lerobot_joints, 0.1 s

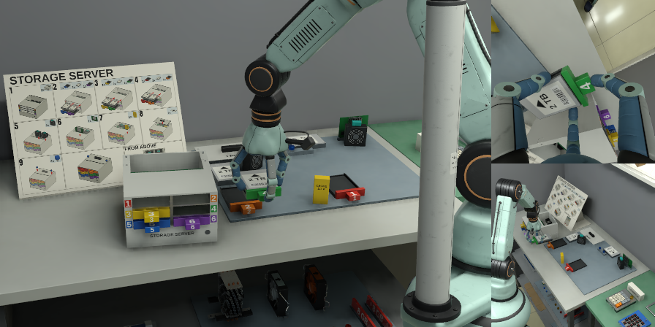R joints -27 17 115 -6 41 -68, 377 196 120, 1 0 -100, -17 99 -1, 71, tips 0 -47 147, 33 19 146, -39 23 147. Torso joints 284. Base. Camera -618 955 763, 74 -53 -43, -57 -82 2
{"j1.pos": -27.4, "j2.pos": 17.5, "j3.pos": 114.8, "j4.pos": -6.0, "j5.pos": 40.8, "j6.pos": -67.9, "grip.pos": 50, "thumb_x.pos": 0.0, "thumb_y.pos": -46.8, "thumb_z.pos": 146.5, "index_x.pos": 33.1, "index_y.pos": 19.4, "index_z.pos": 145.6, "middle_x.pos": -39.4, "middle_y.pos": 23.0, "middle_z.pos": 146.7, "t1.pos": 284.0, "forward.pos": 0.0, "left.pos": 0.0, "turn_left.pos": 0.0}

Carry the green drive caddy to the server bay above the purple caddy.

{"j1.pos": -34.8, "j2.pos": 15.4, "j3.pos": 113.5, "j4.pos": -6.8, "j5.pos": 44.9, "j6.pos": -59.2, "grip.pos": 40, "thumb_x.pos": 0.0, "thumb_y.pos": -28.9, "thumb_z.pos": 143.4, "index_x.pos": 23.0, "index_y.pos": 9.5, "index_z.pos": 142.6, "middle_x.pos": -23.4, "middle_y.pos": 6.1, "middle_z.pos": 141.7, "t1.pos": 284.0, "forward.pos": 0.1, "left.pos": 0.0, "turn_left.pos": 0.0}
